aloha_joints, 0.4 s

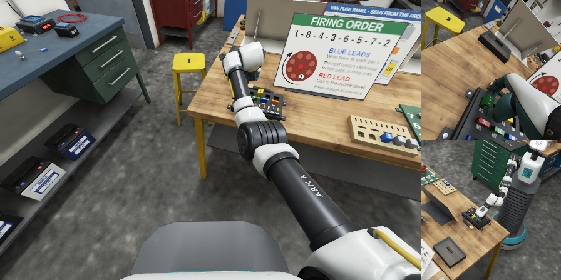R joints 67 -9 39 -22 -68 27, 745 -167 65, 1 -1 -100, 95 -32 2, 23, tips 14 28 124, 23 66 125, 6 66 125, -10 43 56, -22 41 51. Torso joints 301. Base. Camera 102 -3 531, 59 -1 -81, -1 -100 0
[1.170, -0.165, 0.675, -0.380, -1.188, 0.478, 0.24, 0.014, 0.028, 0.124, 0.023, 0.066, 0.125, 0.006, 0.066, 0.125, -0.010, 0.043, 0.056, -0.022, 0.041, 0.051, 0.301, 0.000, 0.000, 0.000]

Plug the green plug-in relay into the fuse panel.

[1.156, -0.163, 0.629, -0.384, -1.138, 0.495, 0.07, 0.017, 0.055, 0.115, 0.022, 0.053, 0.121, 0.005, 0.052, 0.119, -0.010, 0.043, 0.055, -0.021, 0.041, 0.052, 0.301, 0.000, 0.000, 0.000]
